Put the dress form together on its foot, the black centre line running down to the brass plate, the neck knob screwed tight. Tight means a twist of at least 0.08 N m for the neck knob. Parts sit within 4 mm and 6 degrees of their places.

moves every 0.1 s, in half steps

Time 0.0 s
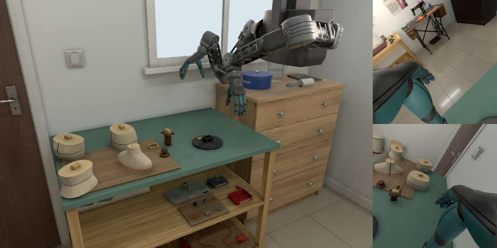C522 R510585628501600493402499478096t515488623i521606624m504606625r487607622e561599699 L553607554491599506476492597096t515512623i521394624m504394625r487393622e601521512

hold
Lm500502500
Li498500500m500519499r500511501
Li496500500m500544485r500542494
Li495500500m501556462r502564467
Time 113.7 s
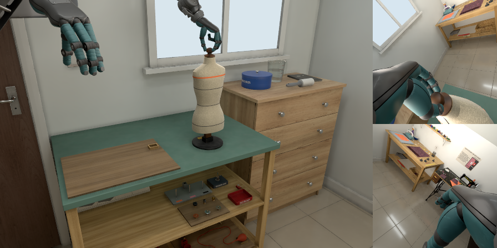C522 R448525389505600505574499433096t515488623i521606624m504606625r487607622e361538390 L527543578500600500404500526024t515473624i524436625m506434625r490459561e449425599

L500502502500592500500m500506498r500499497
L502502500500594500500t500490498i499505499m500505499
L502502500500594500500t499491498m500504499r500499497
L500502500500594500500t499492498i499504499r500499498
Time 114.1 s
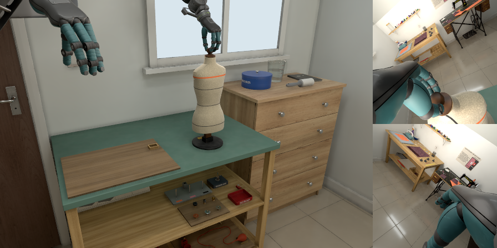C522 R448525389505600505574499433096t515488623i521606624m504606625r487607622e361538390 L528543578500600500444500583024t516473624i524436625m506434625r490458558e446440610

L500502500500594502500t499493499m500503499
L500502498501596502500t499495499i500503499r500499500
L500500498502588500500m500502499r500500501
L500502502500578500500t499495499i500502500r500500502
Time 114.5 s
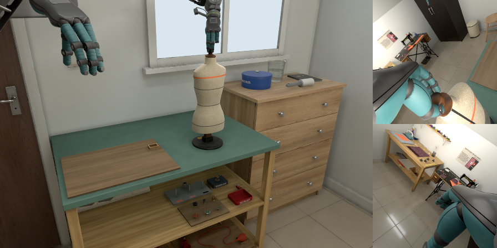C522 R448525389505600505574499433096t515488623i521606624m504606625r487607622e361538390 L528543578501600500503500600025t515474625i524436625m506434625r490458557e453460611

L501502504500570502500t499496499r500501503e518660486
L499502504501562502500
L503500497502558500500t500497499
L501500496502536500500t500498500i500501500m500501500r500500499
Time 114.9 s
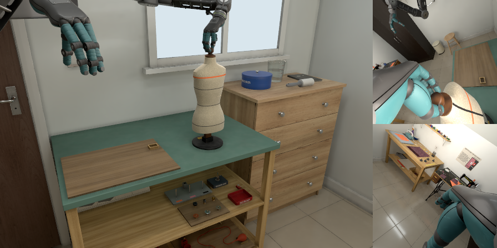C522 R448525389505600505574499433096t515488623i521606624m504606625r487607622e361539390 L527544578500600499556501583025t515474624i524435626m506433625r490458560e457486607

L500498498502514500500t500501500i500499500m500499500
L500498502502504500500t500503500i500497500m500497500
Lt500505500i500495500m500495500
Lt500505500i500492500m500494500r500501503
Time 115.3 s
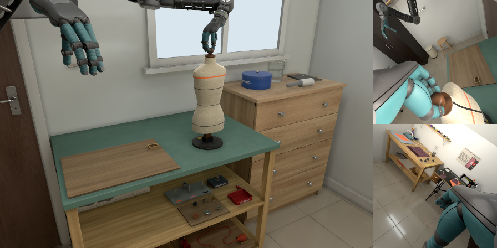C522 R448525389505600505574499433096t515488623i521606624m504606625r487607622e361539390 L527543578500600499561500579031t515477624i524433626m506431625r490458558e459487605

Lt500502500i500494500m500496500r500501505
Lr500501506
L500500498500498500500
L500500500500480500500r500500503
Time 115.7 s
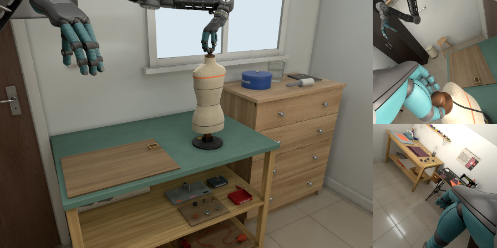C522 R448525389505600505574499433096t515488623i521606624m504606625r487607622e361539390 L528543578500600500561500579038t515479624i524427626m506427625r490460564e459487605

L500500500500456500500
L500500502500440500500i500501500
Re500500502 L500498498498432500500e475364529
L500498498498424500500
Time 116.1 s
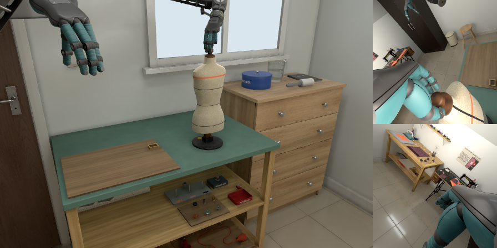C522 R448525389505600505574499433096t515488623i521606624m504606625r487607622e361539390 L527543578500600500525500597037t515479624i524427626m506427625r490460566e453470612

L500498502500414498500
L497502503500406500500
L499500504498404500500
L500500502499404498500
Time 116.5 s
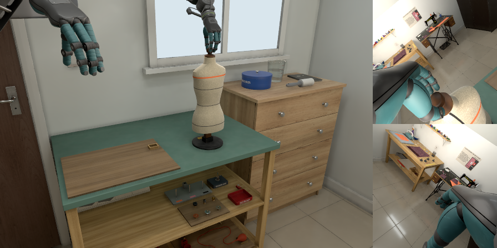C522 R448525389505600505574499433096t515488623i521606624m504606625r487607622e361539390 L527543578499600500467500594037t515479624i524428626m506427625r490460566e448444610

L498500501500404498500
L498500501500404500500
L500500500499406498500
L500498498500412498500
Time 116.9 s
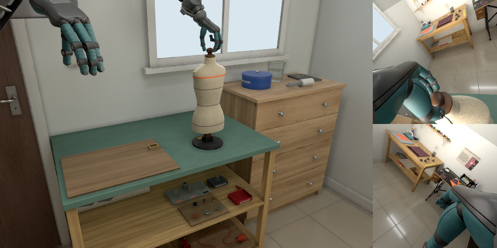C522 R448525389505600505574499433096t515488623i521606624m504606625r487607622e361539390 L527543578500600499409500540037t515479624i524428626m506427625r490460566e447429603

L499500498500428500500
L500500498500448498500t500495500i500506500m500505500
L500500500502472499500
Lt500495500i500506500m500505500
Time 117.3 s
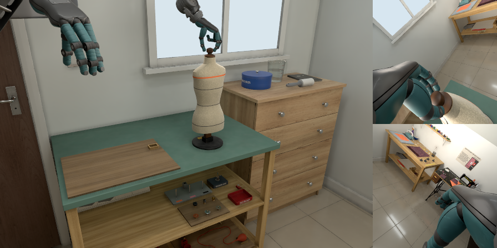C522 R448525389505600505574499433096t515488623i521606624m504606625r487607622e361539390 L527543578500600500400500500030t515476624i524432626m506430625r490460566e453421593

L502500500500500500500t500498500m500501500
Lt501489497i499507498m500505498r500500499
L500500500t502480494i498511497m500509497r500500497
Lt501485496i499508498m500507498
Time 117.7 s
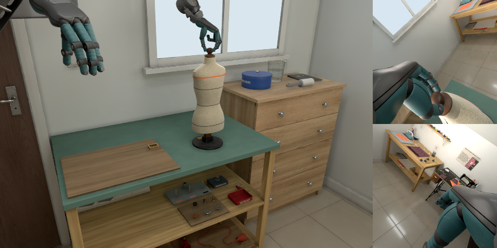C522 R448525389505600505574499433096t515488623i521606624m504606625r487607622e361539390 L527543578500600500400500500024t515472624i524435625m506433625r490459565e453421592

L500500500500508500500i499508498r500500497
L500500500500530500500t501488497r500500497
L500500500500554500500t500489497i499507498m500505498
L500500502500576502500t500491498i499505499m500504499r500500497
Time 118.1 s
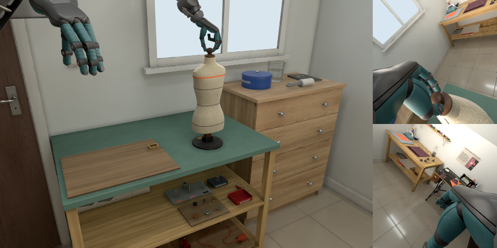C522 R448525389505600505574499433096t515488623i521606624m504606625r487607622e361539390 L527543578500600500402500522023t515472624i524435625m506433625r490459561e449425598

L500502502500590502500r500499497
L500502502500594500500t500490498e480578557
L500502500500594500500t500491498r500499497
L500502500500594500500t500492498m500503499
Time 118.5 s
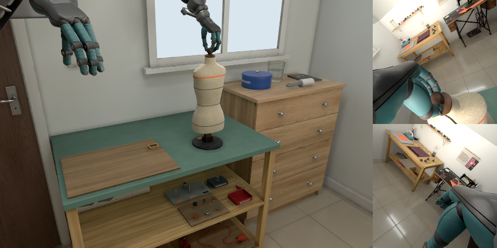C522 R448525389505600505574499433096t515488623i521606624m504606625r487607622e361539390 L527543578500600500439500580024t515473624i524435626m506433625r490458558e445440610

L502502500500594502500t500494499i499504499r500499498
L502502499500594502500t500495499m500502499
L500502498500592500500i499503499r500499501
L500502500502586500500t500495499
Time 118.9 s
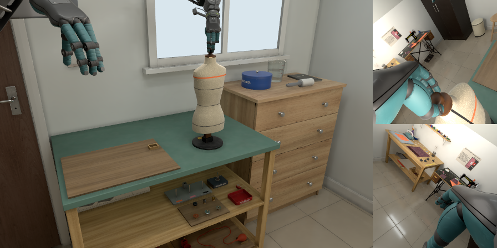C522 R448525389505600505574499433096t515488623i521606624m504606625r487607622e361539390 L528543578501600499506501600025t515473624i524435626m506433625r490457556e452459612

L499502504501578502500t500494499r500500502e522658485
L499502504501568502500t500493498i500504499
L503500497502558500500r500501500
L502500499502536500500t500498500i500501500m500501500r500500499
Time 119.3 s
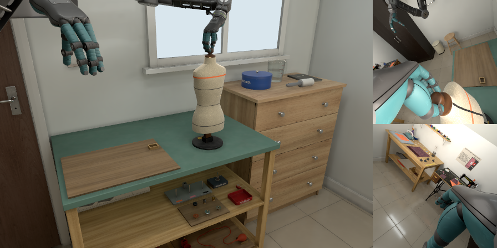C522 R448525389505600505574499433096t515488623i521606624m504606625r487607622e361539390 L528544578500600499556501583024t516473624i524435625m506433625r490458558e458486607

L500500500502516500500t500501500i499499500m500499500
Lt500503500i499497500m500497500
L500500498t500505500i500495500m500495500
Lt500505500i500492500m500494500r500501504
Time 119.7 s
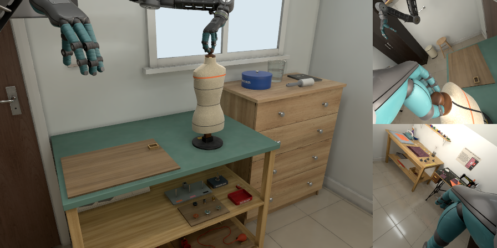C522 R448525389505600505574499433096t515488623i521606624m504606625r487607622e361539390 L528544578500600500561500579030t515476624i523432626m506430625r490457557e459487605

Li500495500m500497500r500502506
Lr500502506
L500500500500498500500r500501505
L500500500500482500500
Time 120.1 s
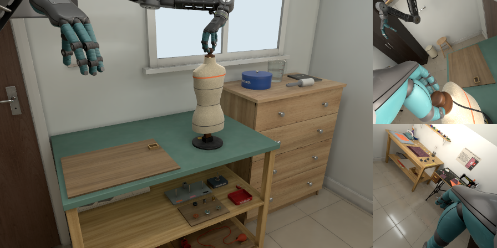C522 R448525389505600505574499433096t515488623i521606624m504606625r487607622e361539390 L528544578500600500561500579038t515479624i523427626m506427625r490460564e459487605

L498498500498458500500r500500502
L498498501498438500500r500500501
Re500500498 L500498500500426500500r500500501e472360530
L501498496500416500500e474342512
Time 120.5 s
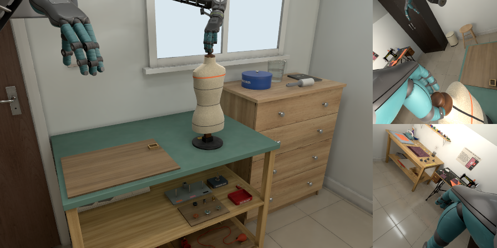C522 R448525389505600505574499433096t515488623i521606624m504606625r487607622e361539390 L527543578500600500523500597038t516480624i523427626m506427625r490460566e453469612

L502500500499408498500
L499502506499404498500
L497500503498404500500
L498498501498404500500
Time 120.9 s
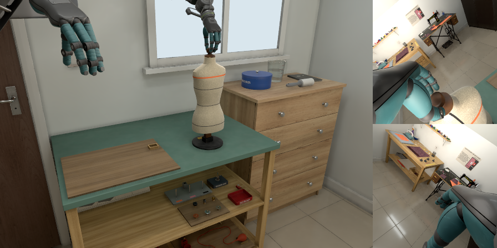C522 R448525389505600505574499433096t515488623i521606624m504606625r487607622e361539390 L527543578500600500455500589038t516480624i523427626m506427625r490460566e447444611

L500500502500404498500
L500500502500404498500
L500500498498406500500
L500500498500416498500
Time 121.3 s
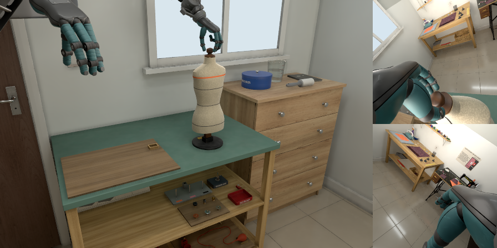C522 R448525389505600505574499433096t515488623i521606624m504606625r487607622e361539390 L527543578499600499407500537038t516480624i523427626m506427625r490460566e447428602

L500500500502432499500
L498500500500454500500t499495500i500506500m500504501
L500498498500476500500
Li500506500m500504500
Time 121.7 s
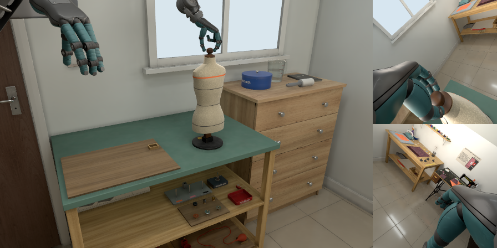C522 R448525389505600505574499433096t515488623i521606624m504606625r487607622e361539390 L527543578500600500400500500031t515476624i523431626m506430626r490460566e453421592

Lt500496500m500505500
Lt501492498i500505498m500505498r500500499
Lt502480495i499511497m500510497r500500497
Lt503475491i498513496m500512495
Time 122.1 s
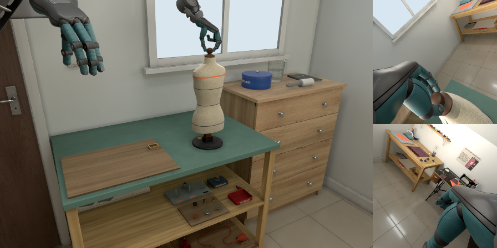C522 R448525389505600505574499433096t515488623i521606624m504606625r487607622e361539390 L527543578500600500400500500024t515473624i524435625m506433625r490460565e454420591

L500500502500512500500t502478493i498511497m500510496r500500497
L500502502500534500500t502480494r500500497
L500502500500558500500t501483495i499510498m500509497
L500502500500580500500t501486496i499508498m500507498r500500497
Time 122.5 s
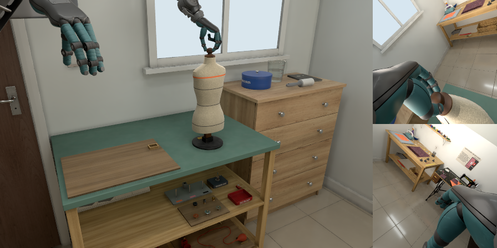C522 R448525389505600505574499433096t515488623i521606624m504606625r487607622e361539390 L527543578500600500403500524023t515472624i523435625m506434625r490460561e449425599

L500502502500592500500t500488497i499507498r500499497
L500502502500594500500t500491498i499506499m500505499
L500502500500594502500t500493499i500504499m500504499r500499497
L500502500500594502500t500495499i500503499m500503499r500499498
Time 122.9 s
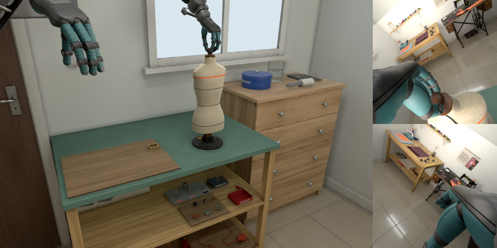C522 R448525389505600505574499433096t515488623i521606624m504606625r487607622e361539390 L527543578500600500442500581024t515473624i524435626m506434625r490459558e445441610

L500502500500594500500t500496499i500502499m500502499r500499499
L500502498500596500500t500497499i499501500m500501499r500500502
L502502499500592502500r500501503
L502502500501582502500t500494498i499503499m500503499
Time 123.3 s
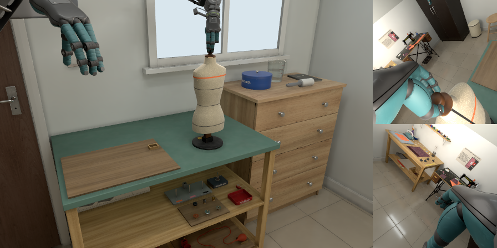C522 R448525389505600505574499433096t515488623i521606624m504606625r487607622e361539390 L528543578501600499510501600025t515474624i524434626m506433625r490458558e452461612

L499504506502574500500t500489498i499506499m500505499r500499500e523654483
L499502504502564500500t500487497i499507498m500506498r500499498
L502502499502554500500t500489498i500505499
L500502498502534500500t500497499i500502499m500502499r500501500
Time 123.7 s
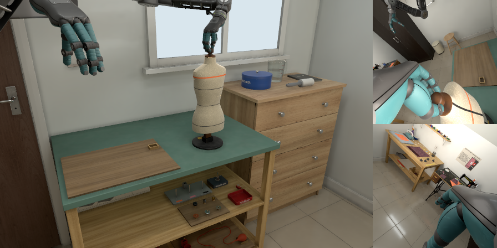C522 R448525389505600505574499433096t515488623i521606624m504606625r487607622e361539390 L528544578500600499556501583024t515473624i524435625m506434625r490458558e457486607

L500500498502514500500t500502500i500498500m500498500r500501502
L500500500t500504500i499496500m500496500
Lt500505500i500495500m500495500
L500500500500500500500i500496500
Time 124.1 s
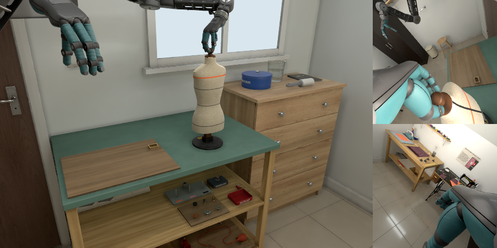C522 R448525389505600505574499433096t515488623i521606624m504606625r487607622e361539390 L528544578500600500561500579031t515477624i523432625m506430625r490459560e459488605

Lt500502500i500496500r500500501
Lm500499500r500501504
L500500500500496500500i500498500r500501505
L500500500500474500500
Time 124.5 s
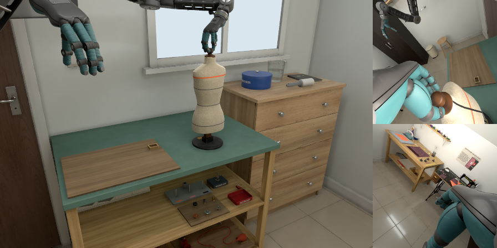C522 R448525389505600505574499433096t515488623i521606624m504606625r487607622e361539390 L528544578500600500561500579036t515479624i523428625m506428625r490459562e459487605

L500500500500452500500r500500503
L498498501500438500500t500501500m500499500
Re500500500 L499498498498428500500e475350527
L501498496499420498500
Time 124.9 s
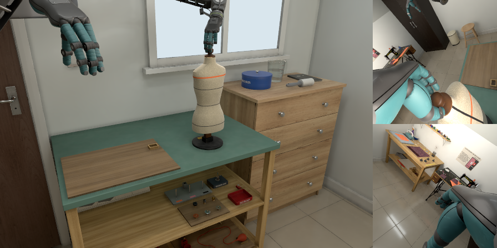C522 R448525389505600505574499433096t515488623i521606624m504606625r487607622e361539390 L527544578499600500521500598037t515479624i524427625m506427625r490460566e453468612

L501498502499410498500
L499500504498404500500
L499500504498402500500
L500500502498404500500
